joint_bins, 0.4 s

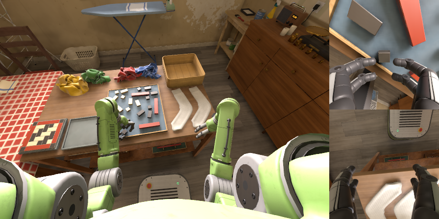R joints 18 -39 65 89 65 -154 -43, 359 -285 71, 0 0 -100, 0 100 0, 126, tips 18 -74 147, 18 74 147, -18 74 147, -18 -74 147. L joints 6 -22 54 77 121 154 -112, 413 208 32, -10 -10 -99, 73 -68 0, 33, tips 18 25 130, 18 -24 131, -18 -24 131, -18 24 131. Torso joints 688. Base. Camera 102 -5 742, 55 -4 -84, -8 -100 0

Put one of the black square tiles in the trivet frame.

128 129 127 128 127 129 127 255 128 128 128 128 128 128 128 128 128 128 128 128 128 129 123 125 141 112 146 56 128 125 128 128 130 128 128 130 128 128 126 128 129 128 128 128
